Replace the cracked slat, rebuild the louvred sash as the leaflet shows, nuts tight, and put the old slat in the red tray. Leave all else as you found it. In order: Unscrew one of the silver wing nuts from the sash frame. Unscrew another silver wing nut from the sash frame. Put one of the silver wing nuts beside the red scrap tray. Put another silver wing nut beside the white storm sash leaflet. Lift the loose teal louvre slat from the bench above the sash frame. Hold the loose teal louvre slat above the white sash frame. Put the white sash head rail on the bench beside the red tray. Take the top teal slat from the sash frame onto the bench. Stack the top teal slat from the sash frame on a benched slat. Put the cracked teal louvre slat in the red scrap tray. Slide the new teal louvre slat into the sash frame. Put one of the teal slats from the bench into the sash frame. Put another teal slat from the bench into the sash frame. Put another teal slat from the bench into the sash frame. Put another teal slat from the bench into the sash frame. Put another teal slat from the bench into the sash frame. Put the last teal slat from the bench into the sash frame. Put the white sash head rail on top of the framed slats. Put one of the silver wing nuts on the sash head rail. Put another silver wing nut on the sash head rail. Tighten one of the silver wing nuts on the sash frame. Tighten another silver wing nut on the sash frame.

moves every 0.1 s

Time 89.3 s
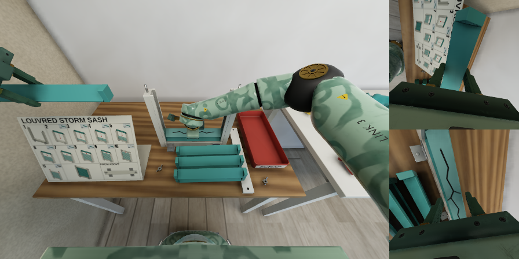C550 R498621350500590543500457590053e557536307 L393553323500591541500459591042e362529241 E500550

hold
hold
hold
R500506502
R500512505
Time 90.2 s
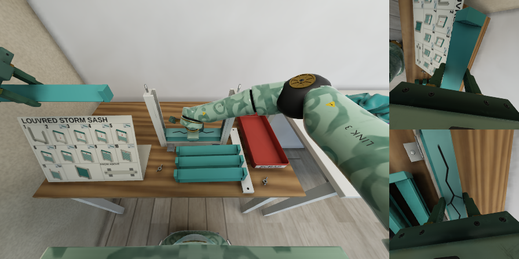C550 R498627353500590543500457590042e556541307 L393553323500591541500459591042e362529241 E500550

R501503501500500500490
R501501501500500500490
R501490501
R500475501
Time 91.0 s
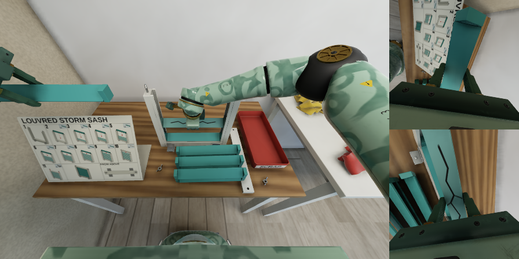C550 R498606353500590543500457590042e559526306 L393553323500591541500459591042e362529241 E500550

R500441501
R500442501
R501441501
R500441501
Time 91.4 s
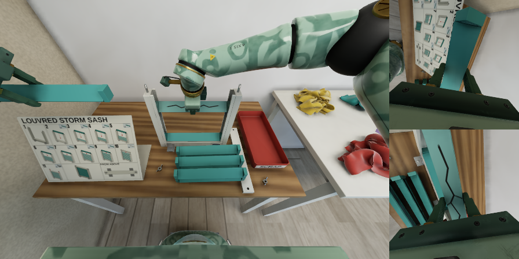C550 R498582353500591542500458591042e562512303 L393553323500591541500459591042e362529241 E500550

R500441501
R500443498
R500451487
R503463473500501500468
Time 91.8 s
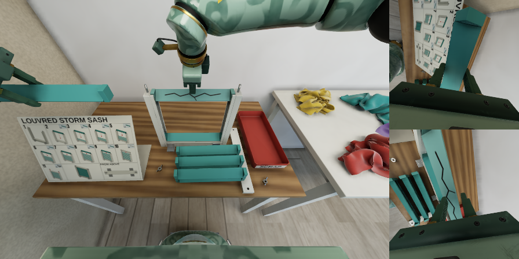C550 R497559350499590543500457590032e563500297 L393553323500591541500459591042e362529241 E500550

R509476473500503500500
R508489485
hold
hold
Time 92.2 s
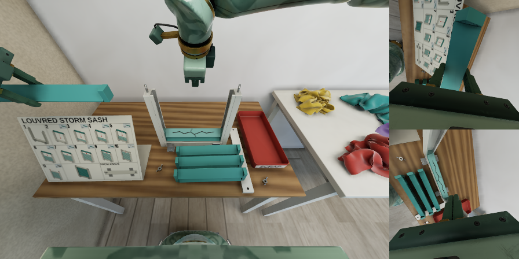C550 R500553344500590543503457590000e566495294 L393553323500591541500459591042e362529241 E500550

hold
hold
R500512500500500500540
R499527502500500500540
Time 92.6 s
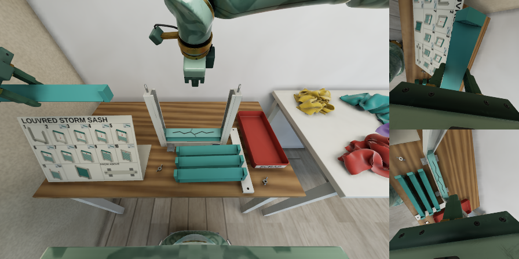C550 R499555344500590543503457590000e566496295 L393553323500591541500459591042e362529241 E500550

R499540504500499500540
R499548505500499500522
R499552505
R499553504
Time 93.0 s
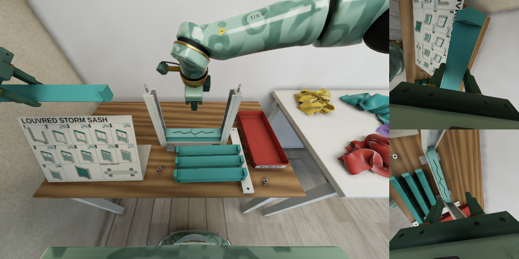C550 R499575346501590543502457590053e564506300 L393553323500591541500459591042e362529241 E500550

R499553504501499500500
R499552505
R499552505500499500500
R498552504
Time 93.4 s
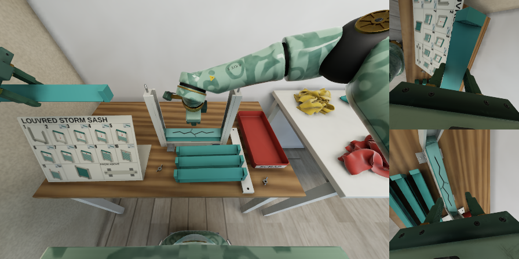C550 R498598348501590543501457590053e561520305 L393553323500591541500459591042e362529241 E500550

R499551504
R499547503
R500537502
R500526501
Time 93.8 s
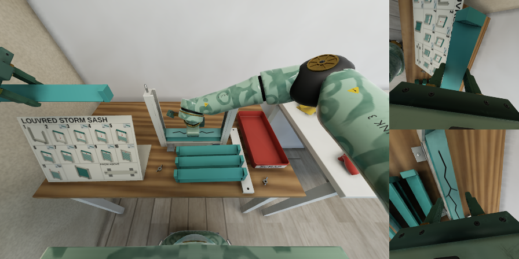C550 R498616350501591542500458591053e558533307 L393553323500591541500459591042e362529241 E500550

R500514500
hold
R500500499500499500500
R501499499
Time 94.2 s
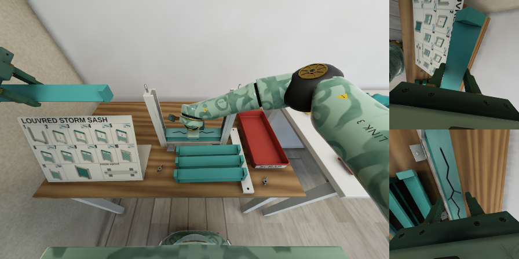C550 R498621350500590543500457590053e557536307 L393553323500591541500459591042e362529241 E500550

hold
R500500501
R500505503
R500511505
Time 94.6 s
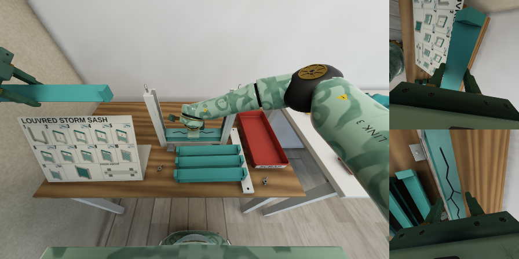C550 R498622351500590543499457590053e557536307 L393553323500591541500459591042e362529241 E500550

R500514507
R500513507501500501460
R500508504501500501460
R500502501501500500460
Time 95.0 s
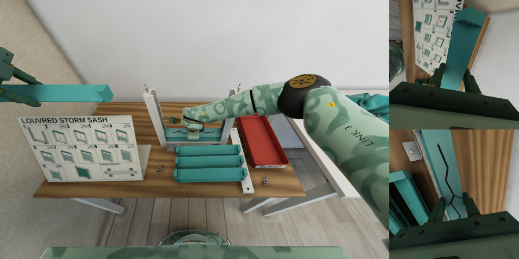C550 R498627353500590543500457590042e556541307 L393553323500591541500459591042e362529241 E500550

R500500501500500500490
R500498500500500500490
R500487500500500500490
R500472500
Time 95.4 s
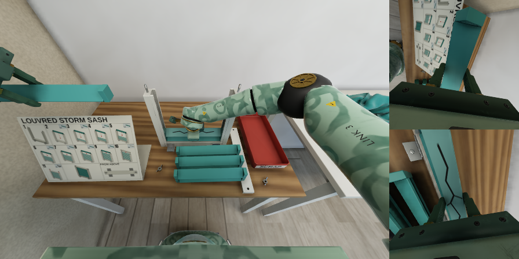C550 R498625353500590543500457590042e556539306 L393553323500591541500459591042e362529241 E500550

R500456500
R500447501
R500443501
R500442500
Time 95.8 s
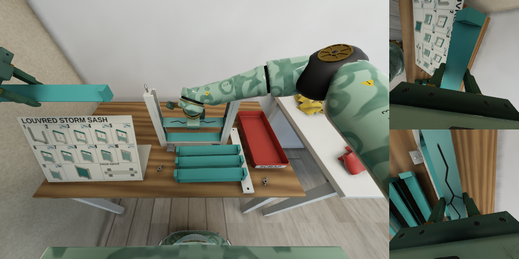C550 R498605353500590543500457590042e559526306 L393553323500591541500459591042e362529241 E500550

R500441500
R501442500
R501442500
R500441500501500500500
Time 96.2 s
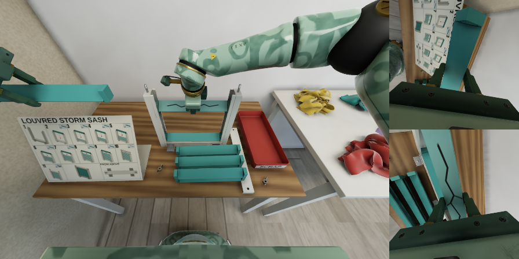C550 R498581353500590543500457590042e562512303 L393553323500591541500459591042e362529241 E500550

R500442500
R500443497
R500453485
R503464472500501500500
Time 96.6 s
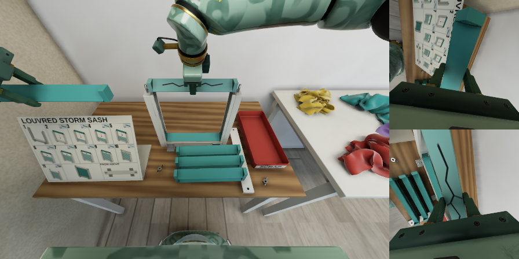C550 R498559350499590543500457590042e563500297 L393553323500591541500459591042e362529241 E500550

R514477463500504500500
R528486463499509501500
R542488473499513501500
R551487486499516501500
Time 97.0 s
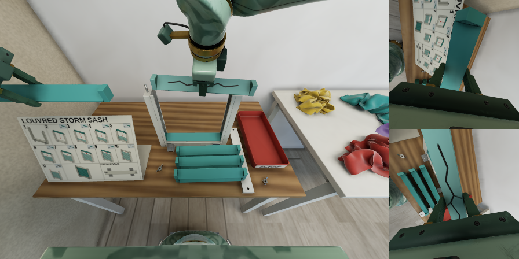C550 R508551337503590543511457589042e574492291 L393553323500591541500459591042e362529241 E500550

R555487492499517502500
R556487492499518502500
R557486492499518501500
R556486493499518501500
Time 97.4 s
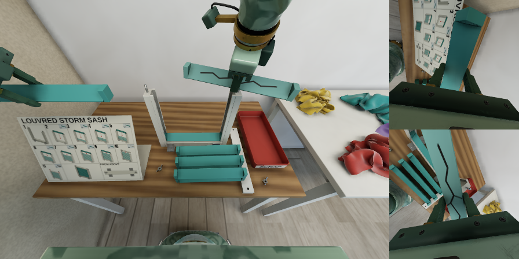C550 R531546334510591541534458584042e591490282 L393553323500591541500459591042e362529241 E500550

R556489494498518502500
R555495495498519502500
R552509500498521501500
R545524506498521501500
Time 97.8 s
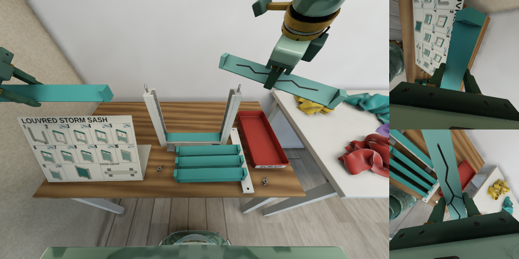C550 R553545332517592535557462573042e604492274 L393553323500591541500459591042e362529241 E500550

R535537512498520501500
R527545515498519501500
R522549515498518501500
R520550516499517502500
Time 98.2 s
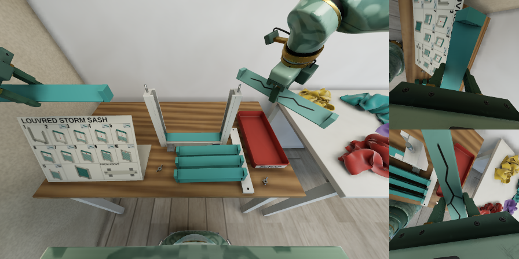C550 R566562338524594526576465555042e608501278 L393553323500591541500459591042e362529241 E500550

R520551516499517502500
R520550516498517502500
R520550516498517502500
R519550515498517502500e494526516
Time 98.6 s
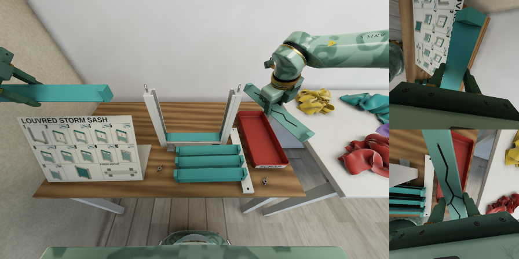C550 R574581344526595517587469538042e608513285 L393553323500591541500459591042e362529241 E500550

R519550515499517501500
R520550516499517501500
R520550516499516502500
R519550515499516502500
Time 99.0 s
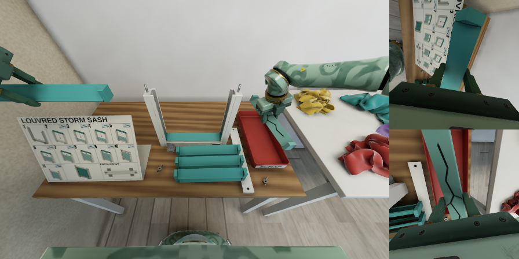C550 R583605352527596507595472514042e604525292 L393553323500591541500459591042e362529241 E500550

R516551513499514501500
R513551510499511501500
R507543506500507501500
R503531502
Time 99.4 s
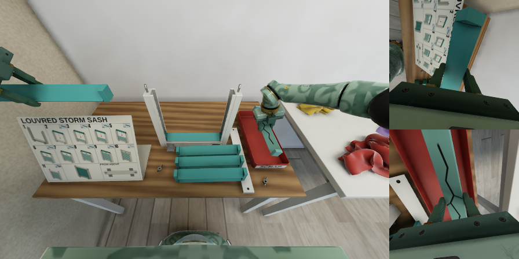C550 R589625356526597500597474498042e598540296 L393553323500591541500459591042e362529241 E500550

R501517500
hold
hold
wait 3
R501500500
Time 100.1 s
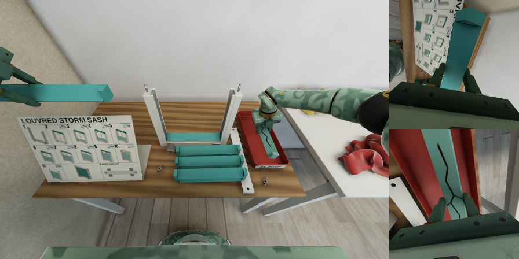C550 R589630356526597501597474498042e598543296 L393553323500591541500459591042e362529241 E500550

hold
hold
hold
R500510499
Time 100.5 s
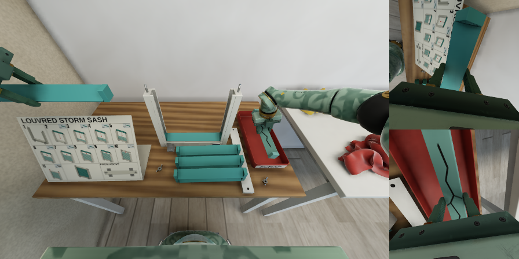C550 R589630357526597501597474498042e597543297 L393553323500591541500459591042e362529241 E500550

R500521499
R499527499
R498526499
R498521499
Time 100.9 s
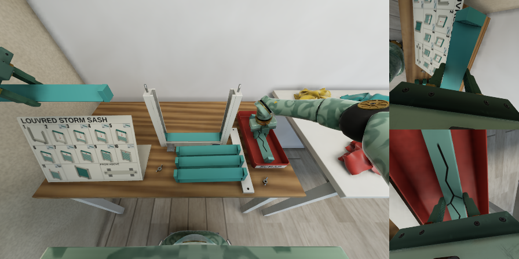C550 R589642356526597500596474498042e594550297 L393553323500591541500459591042e362529241 E500550

R500515499500501500511
R500507499
hold
hold
hold
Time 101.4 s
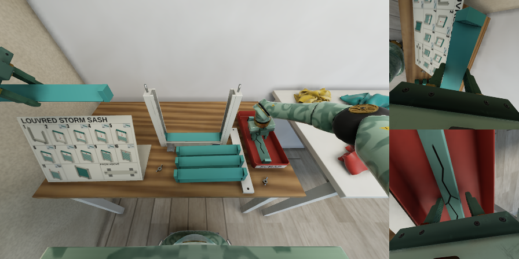C550 R589644356526597500596474497053e592553297 L393553323500591541500459591042e362529241 E500550

R500500500
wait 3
L512499503
L526499508
L540499512
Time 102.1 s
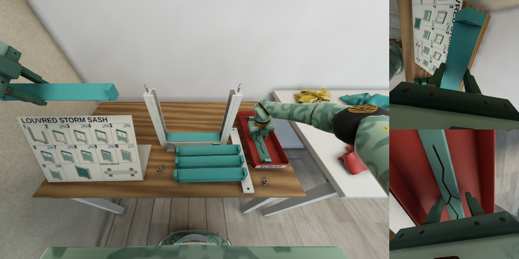C550 R589644356526596500596474497053e592553298 L398553325500591541499459591042e363527244 E500550

L548499514
L552500514
L553499515
L552499515e523481538
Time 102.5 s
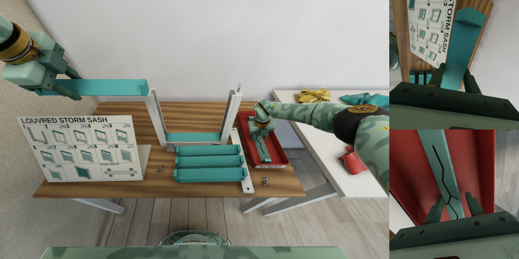C550 R589644356526596500596474497053e592553298 L419553331499591541499459591042e369519260 E500550

L552500515e526481537
L553500515
L552501515
L552503515
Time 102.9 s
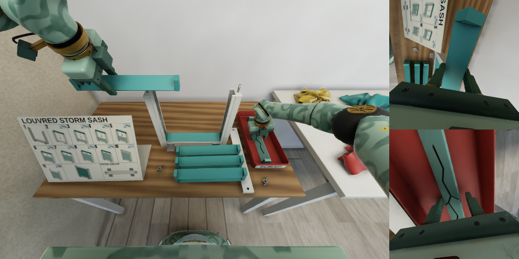C550 R589645356526597500596474497053e592553298 L441554338499591540499460591042e382512276 E500550

L552504515
L552504515
L552504516
L551505515
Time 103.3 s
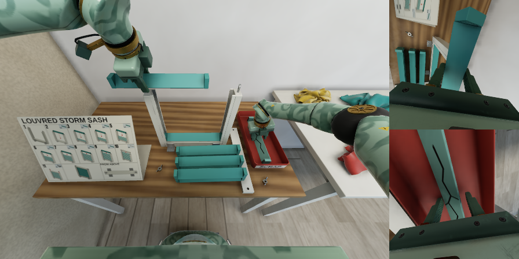C550 R589645356526596500596474497053e592553298 L463557345499591540499459591042e399510290 E500550

L551505515
L546507513
L539509511
L524514507
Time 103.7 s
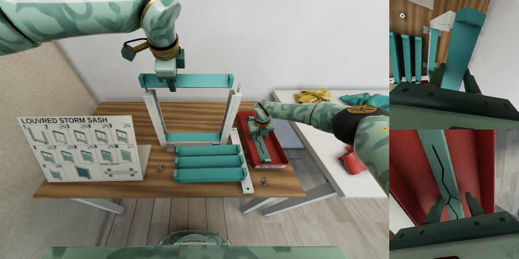C550 R589645356526597500596474497053e592553298 L482560350499591541500459591042e417511298 E500550

L511517504
L503511501
L500503500
hold
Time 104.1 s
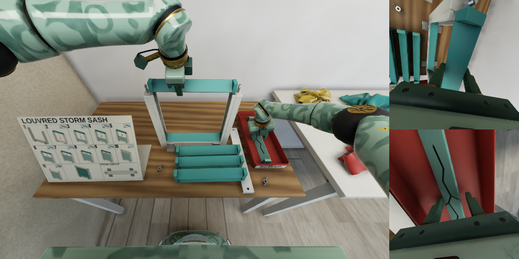C550 R589645356526597500596474497053e592553298 L485565352499591541500459591042e419513300 E500550

hold
L500501500500500499500
L500503500499501498500
L500505499
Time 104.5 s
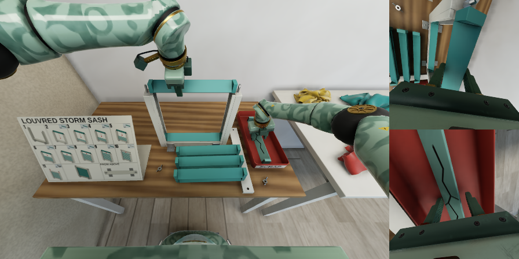C550 R589645356526597500596474497053e592553298 L485566352501591540500460591042e419514300 E500550

L500506499
L500506499
L500505499
L500503499
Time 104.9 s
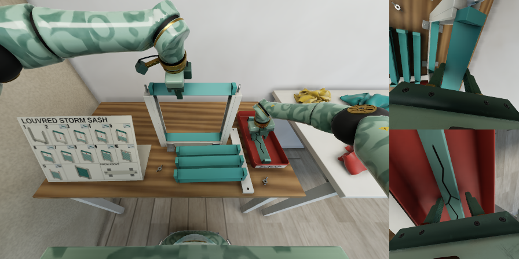C550 R589645356526597500596474497053e592553298 L485569352501591540500460591042e418516301 E500550

hold
hold
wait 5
L501513499
L501528499
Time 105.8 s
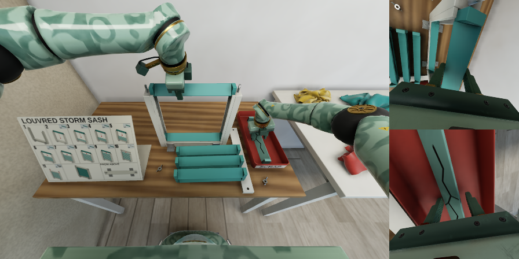C550 R589645356526597500596474497053e592553298 L485571352501591540500460591042e418517301 E500550

L500542499499500500500
L500549499
L500554499499500499500
L500555499
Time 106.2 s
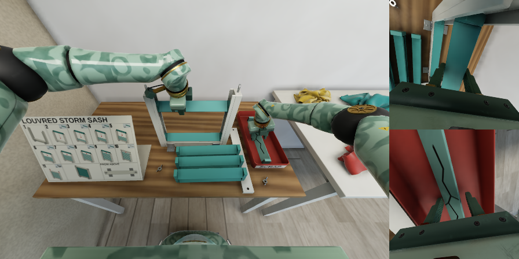C550 R589645356526597500596474497053e592553298 L485591351501592539499461592042e418529303 E500550

L500555499
L500553500500501500500
L500553499499501500500
L500550499
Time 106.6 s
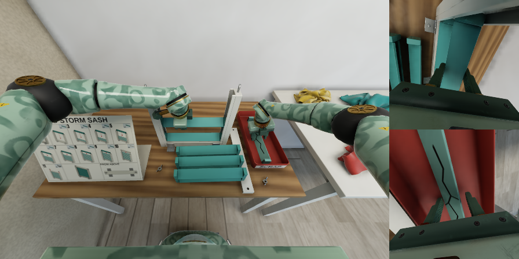C550 R589645356526597500596474497053e592553298 L485614351501593538500462593042e421542304 E500550

L500541499500501499500
L500528499
L500520499
L500514500500501500511
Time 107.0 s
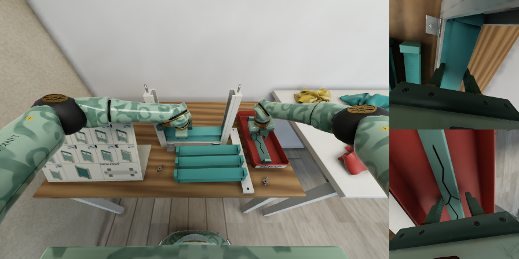C550 R589645356526597500596474497053e592553298 L485628351502593538500462593042e422551303 E500550

L500508499
hold
hold
hold
hold
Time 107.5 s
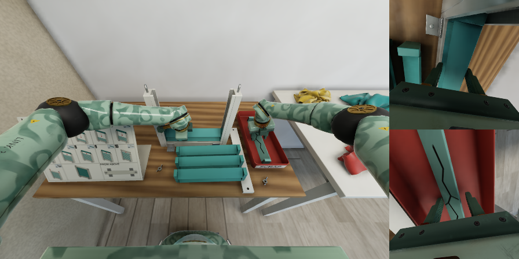C550 R589645356526597500596474497053e592553298 L485631351502593538500462593053e423553303 E500550

R497486500 L500487494
R494472498500499500500 L500475486
R493460488501494500500 L499472471498500500500
R494458476501488499500 L496477458496500500500
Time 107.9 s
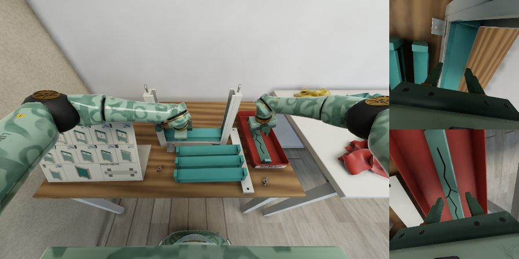C550 R587637356526597501597474499053e597545296 L485624347503593537500463593053e419547303 E500550

R497459467502482499500 L484475458494500501500
R497462461502478499500 L472470465493499501500
R491467458501476499500 L464465476493499501500
R481473459501475498500e522482478 L461463483494500501500
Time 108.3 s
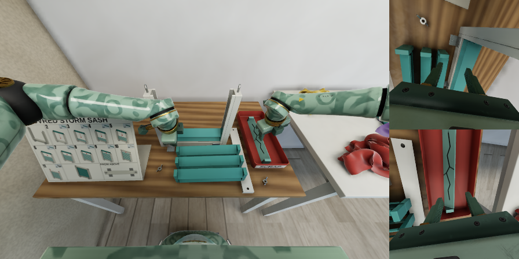C550 R585621342526596511593472524053e612531286 L477613331502595530500470595053e406538299 E500550

R469482464501475497500e510491490 L459462487494500501500e461478479
R458490470501475497500 L459461487493500501500
R451497474501476496500 L459462487493500501500
R449498476501477497500 L459461488494499501500
